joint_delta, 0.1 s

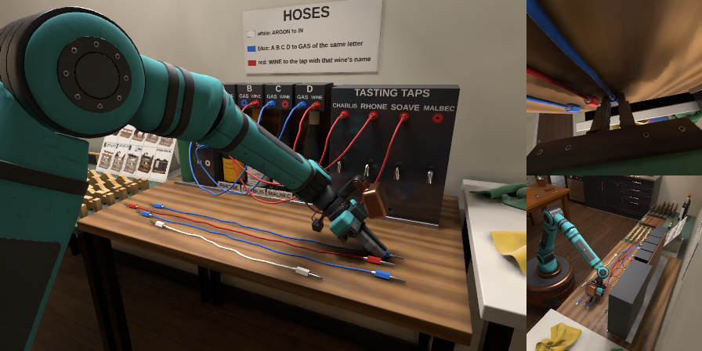R joints 14 24 99 -59 61 110, 804 -356 16, -3 -77 -64, 100 -3 0, 15. Camera 99 -403 427, 86 41 -32, 42 -91 -3

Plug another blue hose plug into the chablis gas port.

R503474501506496457486
